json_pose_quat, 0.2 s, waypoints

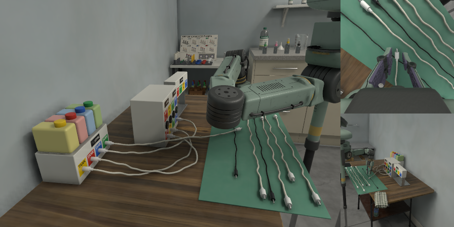R 377 -255 842, -20 -8 -98, -37 93 0, 26. Base. Camera 775 649 1229, -8 -92 -37, -99 11 -4
{"arm": {"position": [0.377, -0.255, 0.842], "rotation": [0.108, 0.186, -0.976, 0.021], "gripper": 0.026}, "base": [0.000, 0.000, 0.000]}

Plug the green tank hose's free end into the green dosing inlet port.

{"arm": {"position": [0.380, -0.254, 0.836], "rotation": [0.108, 0.187, -0.976, 0.021]}}
